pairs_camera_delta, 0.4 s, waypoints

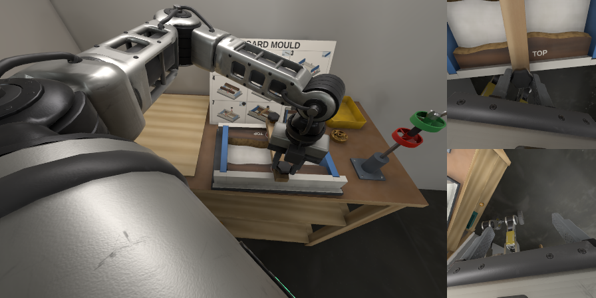R 433 172 150, 0 62 79, 70 56 -44, 110. L 159 46 443, 0 62 79, 92 30 -24, 37. Base. Head 45 52. Camera 486, 0 -62 -79

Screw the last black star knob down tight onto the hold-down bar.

R: position x=+0 y=+0 z=+0 | L: position x=-1 y=+0 z=+0 rotation rx=+0.0 ry=+29.1 rz=+37.1 grip=-10 | base forward=+0 left=+0 turn_left=+0.0
